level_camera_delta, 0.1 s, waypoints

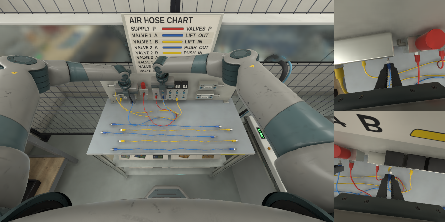R -23 611 581, 1 99 12, 100 -1 1, 11. L -239 658 581, 0 99 13, 100 0 1, 11. Base. Head 0 53. Camera 736, 0 80 60, 100 0 0

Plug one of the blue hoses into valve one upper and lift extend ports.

R500500510501501501489 L500501511500501500489 B500500500 E500498
